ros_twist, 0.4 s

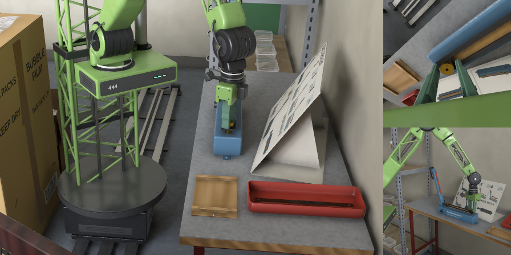R 792 0 85, 0 0 -100, -51 86 0, 36. Base. Camera 1802 -841 757, -72 51 -46, 57 82 2

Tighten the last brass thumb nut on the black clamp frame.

twist: {linear: {x: 0.001, y: 0.000, z: -0.001}, angular: {x: 0.02, y: 0.00, z: 1.51}}
gripper: {position: 0.036}
cmd_vel: {linear: {x: 0.000, y: 0.000}, angular: {z: 0.000}}
